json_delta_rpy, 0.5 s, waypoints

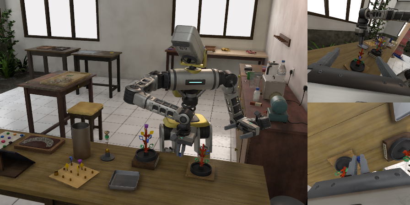R 442 -154 944, -12 -4 -99, -49 -87 10, 10. L 380 145 1017, 30 -95 -9, -96 -30 0, 110. Base. Camera 1675 -481 1649, -93 14 -33, 14 99 2

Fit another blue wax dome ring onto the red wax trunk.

{"right": {"position": {"x": 5.6, "y": 96.9, "z": 2.6}, "rotation": {"roll": 6.3, "pitch": 2.0, "yaw": 6.9}, "grip": 0.07}, "left": {"position": {"x": 0.0, "y": 0.0, "z": -0.1}}, "base": {"forward": 0.0, "left": -0.1, "turn_left": 0.0}}
